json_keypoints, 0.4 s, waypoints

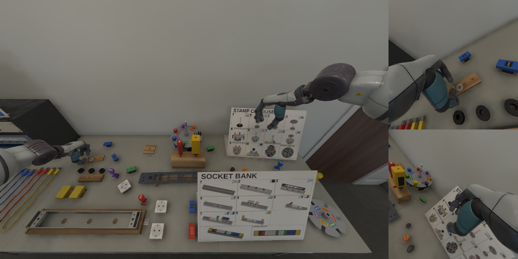R 658 -325 1084, -1 1 -100, 90 43 0, 35, tips 21 30 153, 34 86 155, 9 86 154. L 659 645 809, 4 0 -100, -98 -19 -4, 9, tips 24 -37 133, 26 -80 135, 9 -54 93. Base. Head 0 42. Camera 196 0 1456, 74 0 -67, 0 -100 0
{"right": {"points": [659.1, -325.3, 1204.1, 633.2, -336.4, 1084.2, 683.2, -312.7, 1084.0], "thumb": [21.3, 30.0, 153.3], "index": [33.9, 85.9, 154.5], "middle": [8.7, 85.7, 154.2]}, "left": {"points": [653.6, 644.3, 929.0, 644.8, 641.8, 808.5, 673.1, 647.2, 809.8], "thumb": [23.9, -37.5, 133.1], "index": [25.9, -79.5, 135.5], "middle": [8.7, -54.1, 92.8]}, "base": [0.0, 0.0, 0.000], "head": [0.000, 0.734]}

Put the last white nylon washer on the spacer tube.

{"right": {"points": [659.2, -325.2, 1204.0, 633.2, -336.4, 1084.1, 683.1, -312.6, 1083.9], "thumb": [21.3, 29.7, 153.3], "index": [33.8, 86.4, 154.5], "middle": [8.7, 85.6, 153.9]}, "left": {"points": [655.3, 631.0, 909.8, 645.4, 628.5, 789.4, 673.7, 634.1, 790.4], "thumb": [24.0, -36.7, 133.0], "index": [25.7, -79.5, 135.4], "middle": [8.7, -54.1, 93.0]}}
